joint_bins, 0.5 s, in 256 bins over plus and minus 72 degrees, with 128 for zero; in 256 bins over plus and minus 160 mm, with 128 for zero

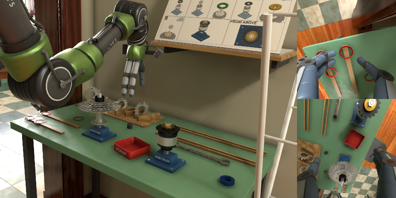R joints -23 21 99 10 -81 167, 584 13 200, 0 0 -100, -79 -61 0, 126, tips 0 -75 146, 12 74 147, -12 74 147. L joints 38 -5 104 26 -68 137, 428 436 40, 0 0 -100, 100 -2 0, 51, tips 0 35 145, 12 -33 147, -12 -34 146. Torso joints 733. Base. Camera 50 -757 435, 58 76 -28, 80 -60 5

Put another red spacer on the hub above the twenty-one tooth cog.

128 128 128 128 128 128 255 128 128 128 128 128 128 128 128 128 128 128 128 128 129 128 104 128 128 128 128 128 128 128 128 128 128 128 128 128
